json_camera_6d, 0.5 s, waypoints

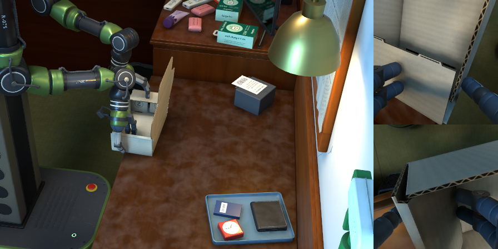R -203 57 1912, 11 69 71, 30 -71 64, 49, tips 0 -37 145, 12 28 146, -12 30 147. L -187 -99 2058, 40 75 53, -92 29 28, 66, tips 0 38 145, 12 -46 146, -12 -44 146. Base. Camera 1955, 4 -79 -61
{"right": {"position": [-0.203, 0.057, 1.912], "rotation": [-0.947, -0.140, 0.289, 0.300, -0.708, 0.640], "gripper": 0.049, "thumb": [0.000, -0.037, 0.145], "index": [0.012, 0.028, 0.146], "middle": [-0.012, 0.030, 0.147]}, "left": {"position": [-0.187, -0.099, 2.058], "rotation": [-0.053, 0.599, -0.799, -0.916, 0.289, 0.278], "gripper": 0.066, "thumb": [0.000, 0.038, 0.145], "index": [0.012, -0.046, 0.146], "middle": [-0.012, -0.044, 0.146]}, "base": [0.000, 0.000, 0.000]}

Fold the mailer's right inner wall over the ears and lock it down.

{"right": {"position": [-0.196, 0.072, 1.913], "rotation": [-0.975, -0.039, 0.218, 0.191, -0.642, 0.743], "gripper": 0.033, "thumb": [0.000, -0.029, 0.145], "index": [0.012, 0.020, 0.146], "middle": [-0.012, 0.022, 0.146]}, "left": {"position": [-0.188, -0.093, 2.064], "rotation": [-0.051, 0.605, -0.794, -0.929, 0.263, 0.260], "gripper": 0.051, "thumb": [0.000, 0.036, 0.145], "index": [0.012, -0.039, 0.146], "middle": [-0.012, -0.036, 0.146]}, "base": [0.000, 0.000, 0.000]}
